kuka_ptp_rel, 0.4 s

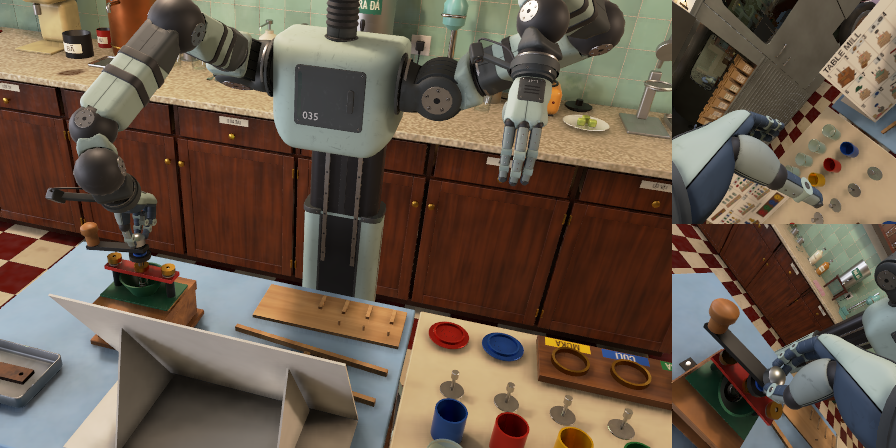R joints 121 -2 -16 75 -42 -83 -157, 466 -251 210, -1 0 -100, -100 -8 1, 19, tips 13 24 104, 20 56 105, 5 56 105, -8 36 47. L joints 170 61 47 111 79 -16 -47, 438 344 445, 0 0 -100, -100 0 0, 81, tips 13 10 103, 18 -89 104, 3 -89 105, -11 -90 102. Torso joints 815. Base. Camera 1241 282 776, -84 -19 -51, -25 97 6

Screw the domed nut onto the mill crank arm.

R: PTP_REL {A1 -0.62, A2 5.04, A3 4.40, A4 -0.74, A5 3.72, A6 -0.49, A7 5.87}
R: GRIP(4.0)
L: PTP_REL {A1 -0.10, A2 -0.18, A3 0.06, A4 0.01, A5 -0.08, A6 -0.02, A7 0.16}
